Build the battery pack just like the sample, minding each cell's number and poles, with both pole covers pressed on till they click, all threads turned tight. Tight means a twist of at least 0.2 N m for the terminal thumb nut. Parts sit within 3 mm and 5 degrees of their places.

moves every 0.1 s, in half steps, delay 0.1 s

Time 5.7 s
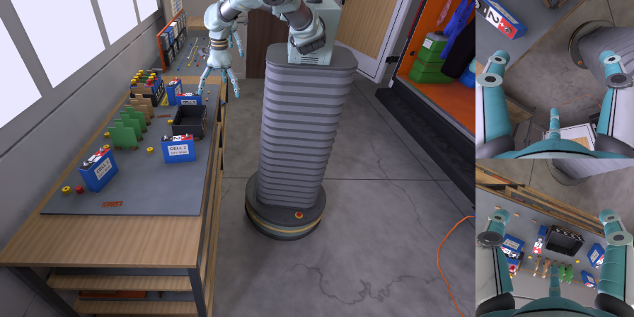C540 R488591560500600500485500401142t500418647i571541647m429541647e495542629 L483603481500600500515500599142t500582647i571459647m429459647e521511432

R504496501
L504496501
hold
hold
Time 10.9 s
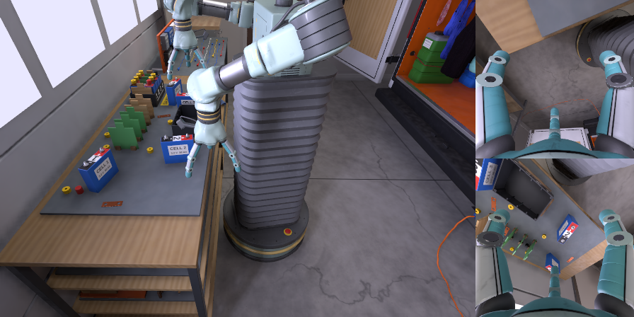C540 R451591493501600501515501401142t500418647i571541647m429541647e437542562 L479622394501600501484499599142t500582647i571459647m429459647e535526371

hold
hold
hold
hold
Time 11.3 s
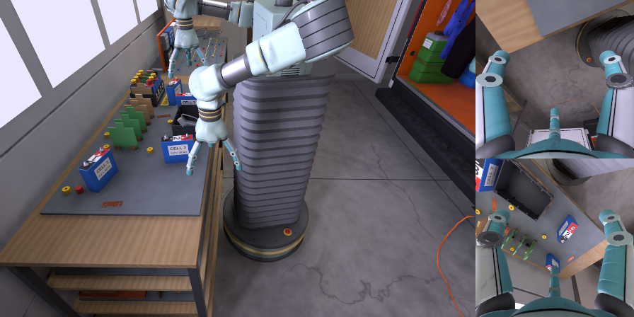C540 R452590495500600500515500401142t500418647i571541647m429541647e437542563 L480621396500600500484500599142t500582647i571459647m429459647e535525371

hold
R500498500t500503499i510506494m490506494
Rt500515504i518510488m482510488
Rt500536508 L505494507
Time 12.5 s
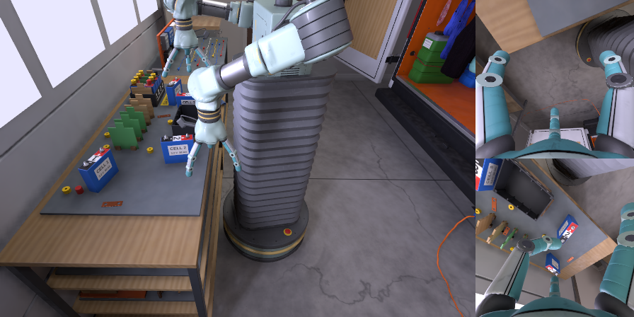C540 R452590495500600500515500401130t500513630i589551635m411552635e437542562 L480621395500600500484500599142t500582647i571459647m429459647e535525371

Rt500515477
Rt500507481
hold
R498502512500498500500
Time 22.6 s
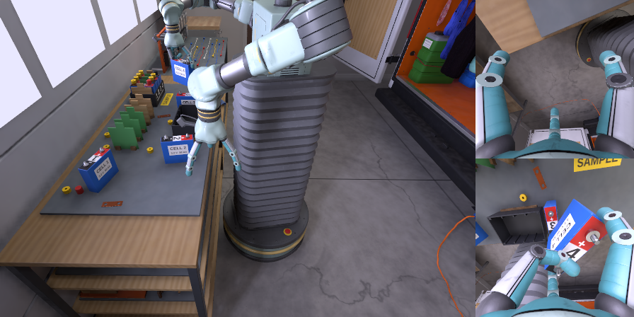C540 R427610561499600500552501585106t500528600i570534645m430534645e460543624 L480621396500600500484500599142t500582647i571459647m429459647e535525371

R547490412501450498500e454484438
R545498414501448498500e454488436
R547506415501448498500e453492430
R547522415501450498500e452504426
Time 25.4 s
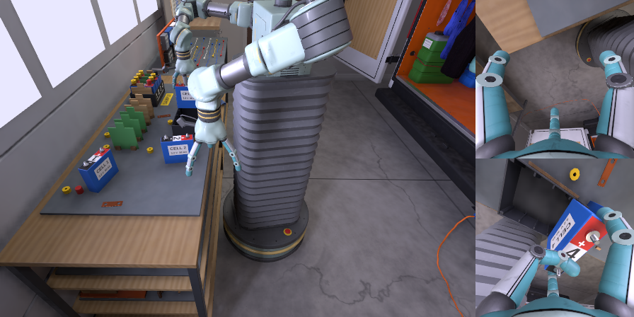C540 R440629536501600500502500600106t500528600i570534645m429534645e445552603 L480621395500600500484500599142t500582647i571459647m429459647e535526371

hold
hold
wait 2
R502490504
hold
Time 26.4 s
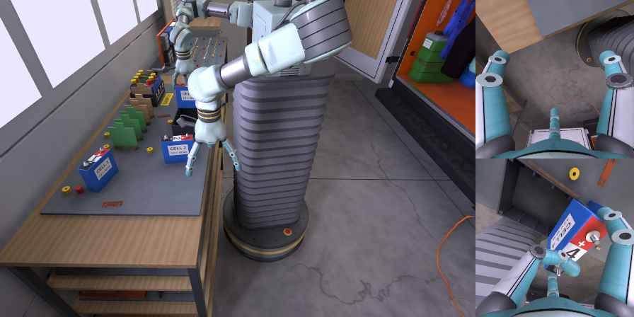C540 R440629536501600500502500600106t500528600i570534645m429534645e445552604 L480621395500600500484500599142t500582647i571459647m429459647e535526371

hold
hold
hold
hold
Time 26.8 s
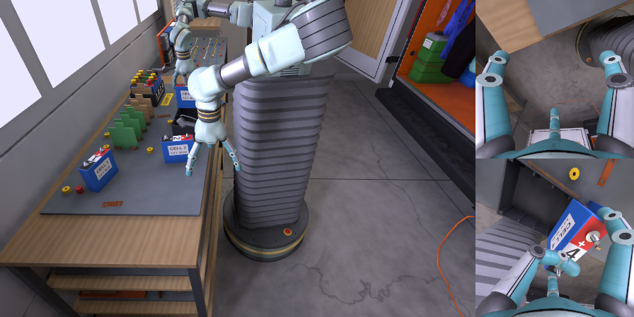C540 R440629536501600500502500600106t500528600i570534645m429534645e445552604 L480621395500600500484500599142t500582647i571459647m429459647e535526371

R503492500
R504492498503498500500
R504494498
R504494498
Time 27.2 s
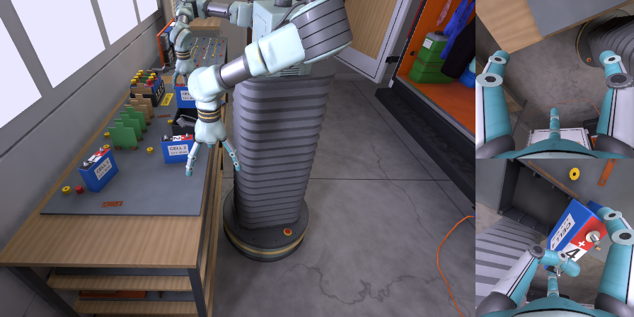C540 R440629536501600500501500600106t500527600i570534645m429534645e445552603 L480621395500600500484500599142t500582647i571459647m429459647e535526371

hold
R503492500
hold
hold
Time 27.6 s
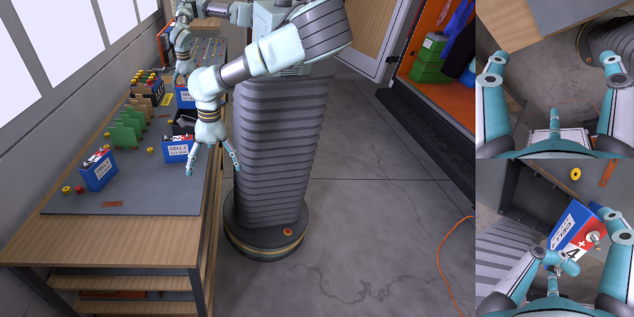C540 R440630535501600500501500600106t500527600i570534645m429534645e445552603 L480621395500600500484500599142t500582647i571459647m429459647e535526371

hold
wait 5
R503492502
R503494502
R503496502
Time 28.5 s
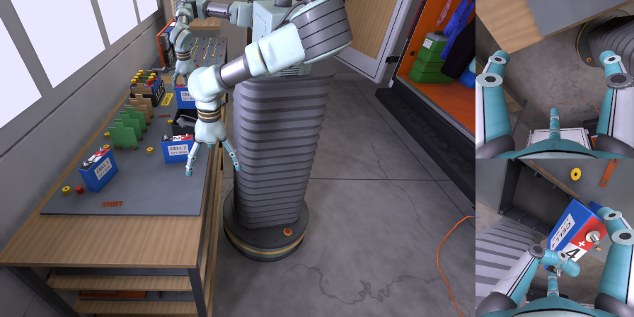C540 R440630535501600500501500600106t500527600i570534645m429534645e445552603 L480621395500600500484500599142t500582647i571459647m429459647e535526371

R502498501
R502500501
R502504501
R503506502
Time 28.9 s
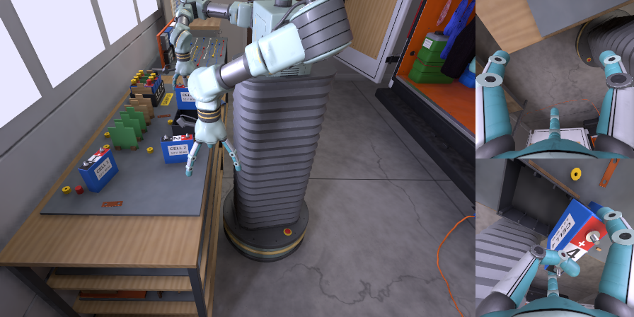C540 R440631535501600500501500600106t500528600i570534645m429534645e445553603 L480621395500600500484500599142t500582647i571459647m429459647e535526371

hold
R503498502
hold
hold
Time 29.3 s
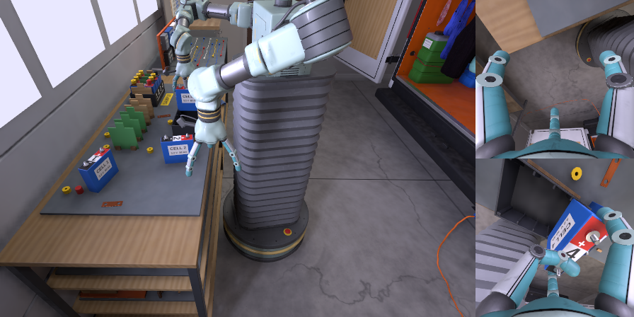C540 R440633535501600500501500600106t500528600i570534645m429534645e444554603 L480621395500600500484500599142t500582647i571459647m429459647e535526371

hold
R503508500
R503526500
R503548500
R503558500
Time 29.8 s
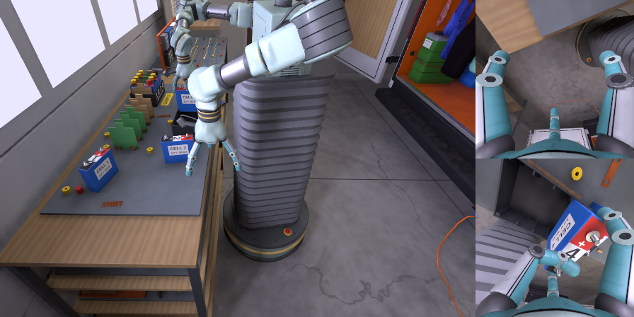C540 R440636535501600501501499600106t500527600i570534645m429534645e444557602 L480621395500600500484500599142t500582647i571459647m429459647e535526371

R502560501
R502556501
R502542501
R502528501
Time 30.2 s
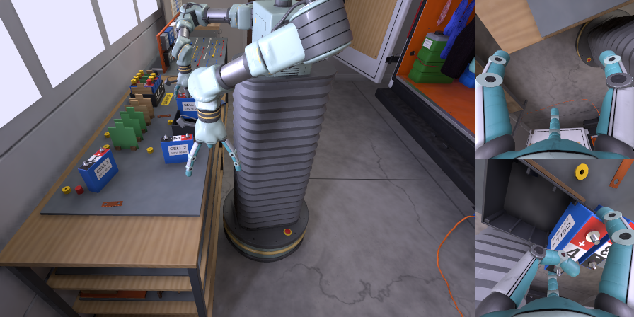C540 R440646535501600501501499600106t500527600i570534645m429534645e444564601 L480621395500600500484500599142t500582647i571459647m429459647e535526371

R502512501
hold
hold
hold
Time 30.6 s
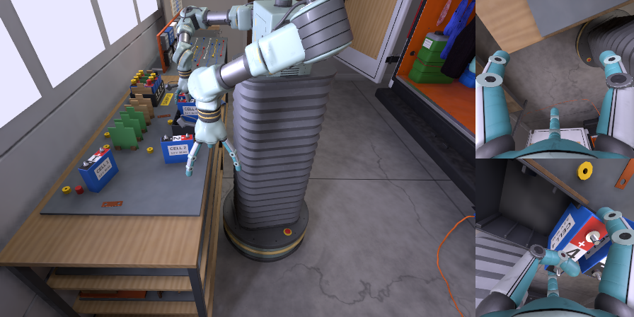C540 R440650535501600501501499600106t500528600i570534645m429534645e444565600 L480621395500600500484500599142t500582647i571459647m429459647e535526371

hold
Rt500501501i512507495m488507495
Rt500501502i521513488m479513488
R503494502
R503504502498500499500i517512488m484512488
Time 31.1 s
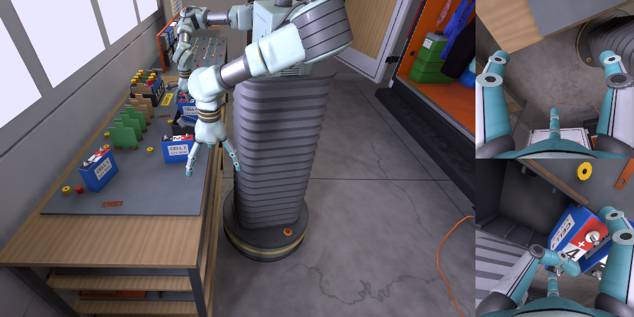C540 R440649535500600501501499600126t500528601i582542640m417541640e444565600 L480621395500600500484500599142t500582647i571459647m429459647e535526371

R503506502t500499498i507507494m493508494
Ri501504500m500505500
Ri497502502
Rt500500501i496500503m504500503
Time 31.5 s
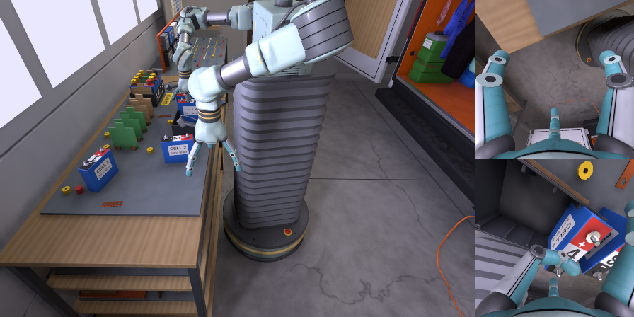C540 R440650535501600500501500600142t500528600i593551632m408551632e444566601 L480621395500600500484500599142t500582647i571459647m429459647e535526371

Rt500501503i497500502m503500502
hold
hold
R503480502
R502460501
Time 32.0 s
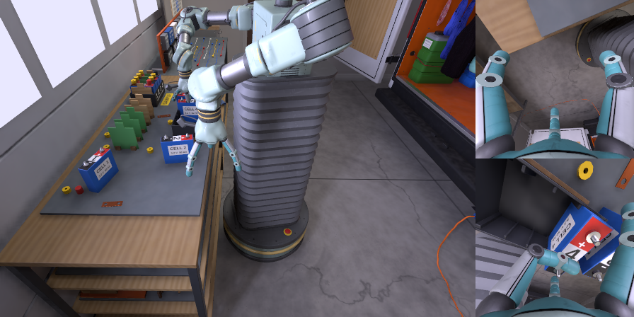C540 R440650535501600500501500600140t500529602i589551635m411551635e444565601 L480621395500600500484500599142t500582647i571459647m429459647e535526371

R502434501
R503418502
R503418502
R503428502t500500501
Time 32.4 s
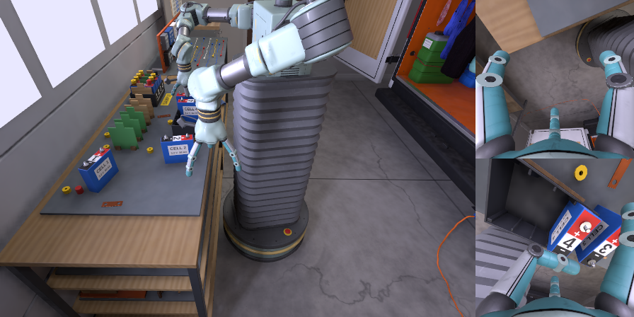C540 R440637535501600500501500600140t500529602i589551635m411551635e444558602 L480621395500600500484500599142t500582647i571459647m429459647e535526371

R502452501t500500502
Rt500500502
Rt500500502
hold
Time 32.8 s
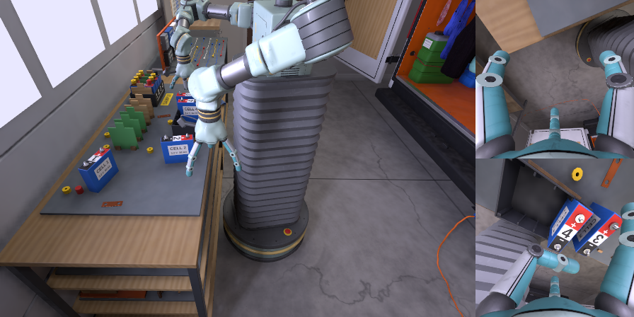C540 R440633535501600500501500600140t500529605i589551635m411551635e444555602 L480621395500600500484500599142t500582647i571459647m429459647e535526371

hold
Rt500495510
Rt500484524
Rt500475530
Rt500473525
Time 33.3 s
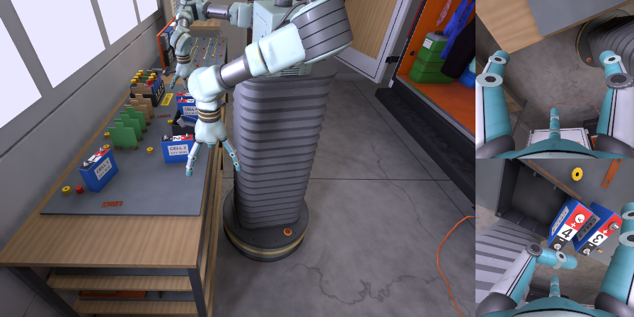C540 R440633535501600500501500600134t500520621i589551635m411551635e444555602 L480621395500600500484500599142t500582647i571459647m429459647e535526371

Rt500471519
Rt500469514
Rt500467510
Rt500466506
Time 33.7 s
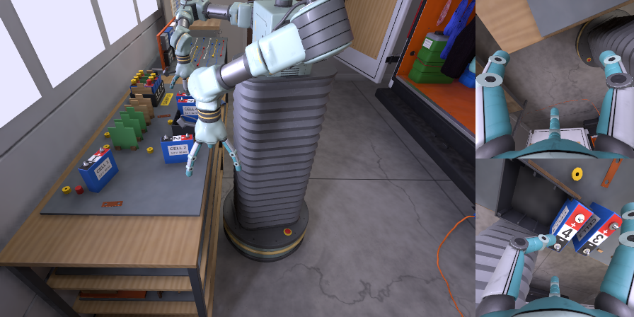C540 R440633535501600500501500600132t500484646i589551635m411551635e444555602 L480621395500600500484500599142t500582647i571459647m429459647e535526371

Rt500465502
Rt500465498
Rt500464494
Rt500464489
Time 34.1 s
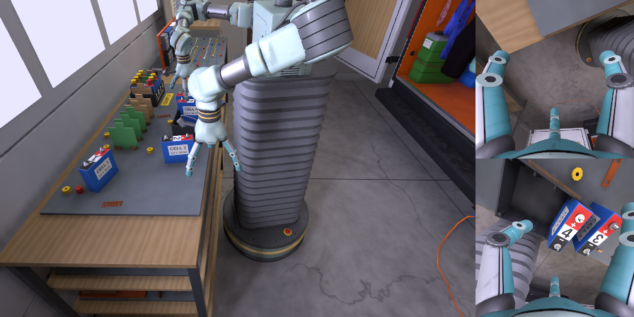C540 R440633535501600500501500600142t500441649i589551635m411551635e444555602 L480621395500600500484500599142t500582647i571459647m429459647e535526371

Rt500466486
Rt500473487
R501498508500512500500t500479489
R501500518500536500500t500484490
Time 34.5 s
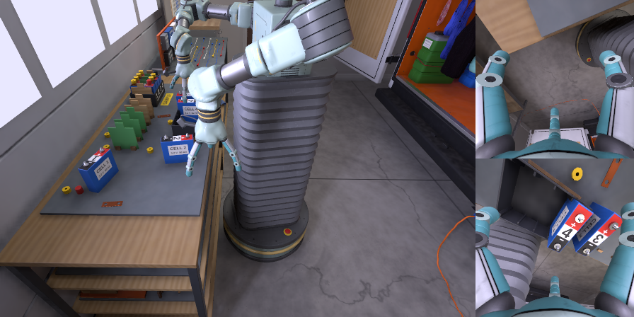C540 R440633535501600500501500600142t500401634i589551635m411551635e444555602 L480621395500600500484500599142t500582647i571459647m429459647e535526371

R499500530500564500500
R497502539500586500500
R495502545500600503500
R496504548502606501500
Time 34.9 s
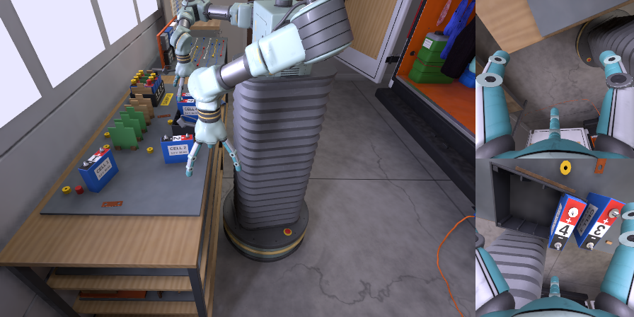C540 R440633539501600500534500594142t500389626i589551635m411551635e447558608 L480621395500600500484500599142t500582647i571459647m429459647e535526371

R494502549502608501500
R494504549500610500500
R494502549500610500500
R496504548500610500500e529516541
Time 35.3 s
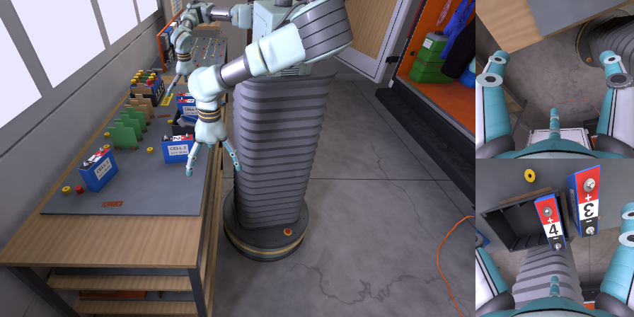C540 R438634546501600500581499559142t500388626i589551635m411551635e452562615 L480621395500600500484500599142t500582647i571459647m429459647e535526371

R496502548502610501500e527516534
R496504548502610501500
R496504548502610501500
R496504548500608500500
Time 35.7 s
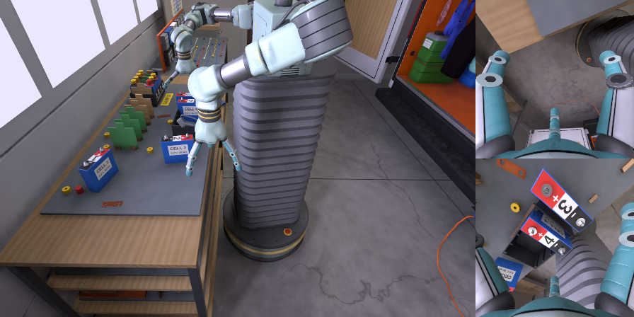C540 R437635554500600500600500503142t500388626i589551635m411551635e457565622 L480621395500600500484500599142t500582647i571459647m429459647e535525371

R496502548500608500500
R494502549500610500500
R496502548500610500500
R496502548502610501500
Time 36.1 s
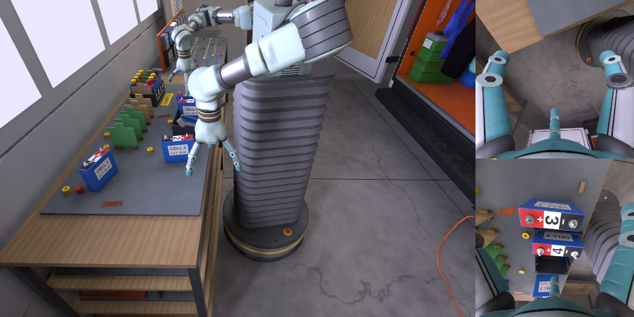C540 R436636562500600500580499440142t500388626i589551635m411551635e462568627 L480621395500600500484500599142t500582647i571459647m429459647e535525371

R496502548502608501500
R496504548500610500500
R495504545500604500500
R495502542500596500500e524506519
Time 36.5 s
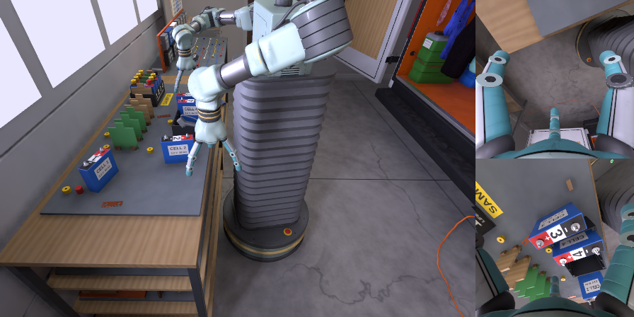C540 R435637568500600500539500408142t500388626i589551635m411551635e468571632 L480621395500600500484500599142t500582647i571459647m429459647e535525371

R497504533500574500500
R499506520500546500500
R503508510
R503506502
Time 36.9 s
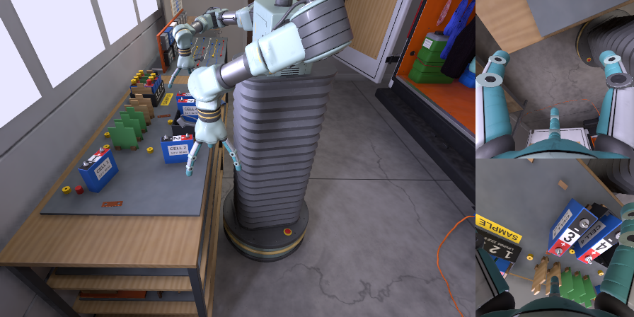C540 R435638573500600500501500400142t500388626i589551635m411551635e470572634 L480621396500600500484500599142t500582647i571459647m429459647e535525371

R502504501
hold
hold
hold
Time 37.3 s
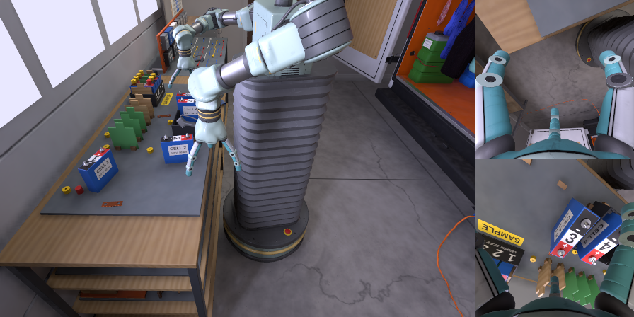C540 R435639573500600500500500400142t500388626i589551635m411551635e470572634 L480621396500600500484500599142t500582647i571459647m429459647e535525371

hold
hold
hold
R501498498
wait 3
R504514501
